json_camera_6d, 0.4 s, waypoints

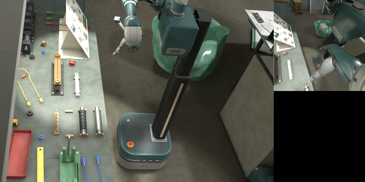R -75 -205 1601, -53 49 69, 54 -43 72, 96, tips 15 -12 123, 23 106 124, 6 106 125, -10 40 66, -21 39 60. Base. Camera 1389, 18 -68 -72
{"arm": {"position": [-0.075, -0.205, 1.601], "rotation": [-0.652, -0.758, 0.031, 0.539, -0.433, 0.723], "gripper": 0.096, "thumb": [0.015, -0.012, 0.123], "index": [0.023, 0.106, 0.124], "middle": [0.006, 0.106, 0.125], "ring": [-0.010, 0.040, 0.066], "little": [-0.021, 0.039, 0.060]}, "base": [0.000, 0.000, 0.000]}

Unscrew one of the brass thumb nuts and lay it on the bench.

{"arm": {"position": [-0.074, -0.204, 1.600], "rotation": [-0.651, -0.758, 0.030, 0.539, -0.434, 0.722], "gripper": 0.096, "thumb": [0.015, -0.012, 0.123], "index": [0.023, 0.106, 0.124], "middle": [0.005, 0.106, 0.125], "ring": [-0.010, 0.041, 0.066], "little": [-0.020, 0.038, 0.061]}, "base": [0.071, 0.077, 0.063]}
